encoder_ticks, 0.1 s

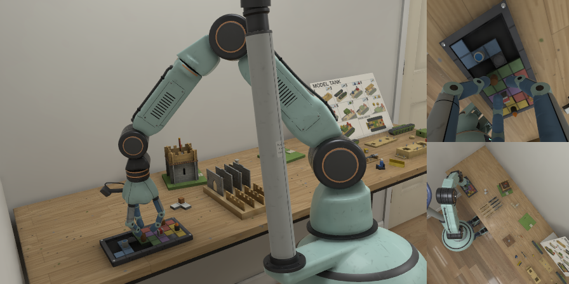R joints -56 28 106 -16 41 124, 254 401 54, 4 0 -100, 56 -83 2, 30, tips 0 -23 147, 20 12 147, -20 12 147. Torso joints 209. Base. Camera -702 658 607, 85 -43 -31, -46 -88 -5
1408,2364,3255,1865,2509,3457,30,0,-23,147,20,12,147,-20,12,147,209,0,0,2048

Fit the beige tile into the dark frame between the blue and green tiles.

1443,2291,3324,1842,2455,3443,31,0,-23,147,21,12,146,-20,12,147,209,0,0,2048
